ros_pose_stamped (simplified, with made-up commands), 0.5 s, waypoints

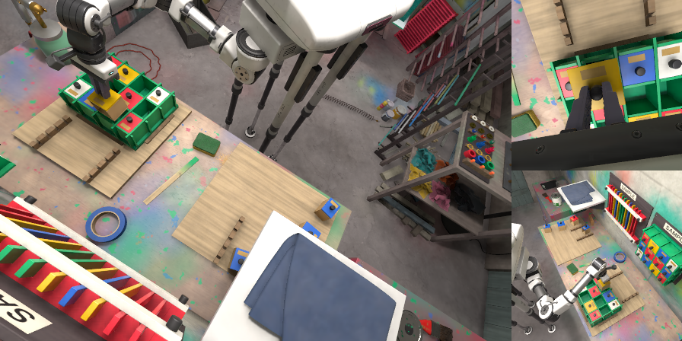R 722 -106 1096, 17 6 -98, 39 -92 1, 16. Base. Camera 748 466 1753, -38 -16 -91, -78 59 22
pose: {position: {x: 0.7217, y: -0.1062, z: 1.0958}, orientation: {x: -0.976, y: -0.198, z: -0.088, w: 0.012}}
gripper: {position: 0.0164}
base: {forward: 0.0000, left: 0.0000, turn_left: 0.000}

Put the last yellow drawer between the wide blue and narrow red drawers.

pose: {position: {x: 0.7233, y: -0.1109, z: 1.0877}, orientation: {x: -0.977, y: -0.194, z: -0.088, w: 0.010}}
gripper: {position: 0.0000}
base: {forward: 0.0001, left: 0.0000, turn_left: 0.000}
